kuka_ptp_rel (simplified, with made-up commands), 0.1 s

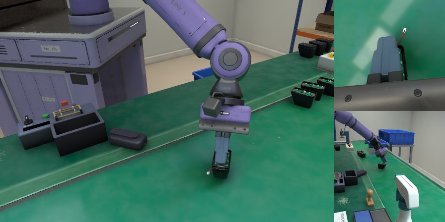R joints 51 80 27 52 -74 47 -88, 854 -692 63, 0 -53 -85, -100 0 0, 0. Camera 878 -1100 413, -26 82 -51, 96 28 -5

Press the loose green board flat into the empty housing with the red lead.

PTP_REL {A1 -0.18, A2 -0.10, A3 -0.38, A4 0.45, A5 -0.39, A6 -0.33, A7 0.88}
